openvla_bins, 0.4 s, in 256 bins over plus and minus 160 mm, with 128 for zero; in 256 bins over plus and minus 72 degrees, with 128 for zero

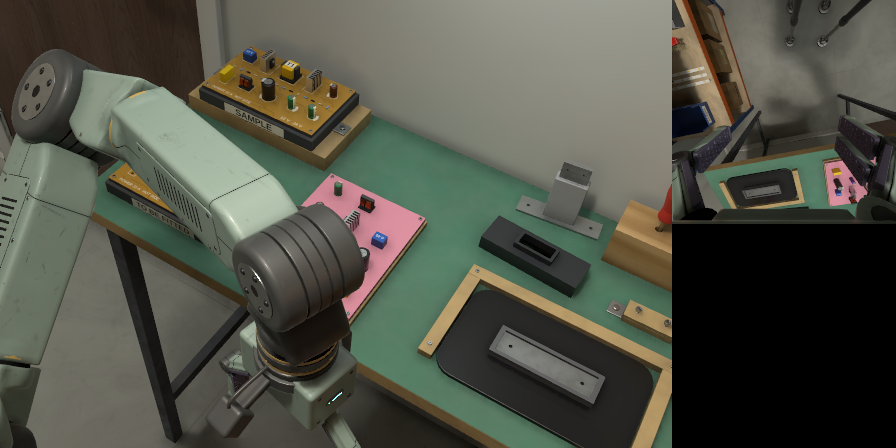R -35 192 700, -4 66 75, -71 -55 45, 120. Camera 1728, 4 -66 -75

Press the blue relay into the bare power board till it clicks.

132 120 141 128 123 122 167
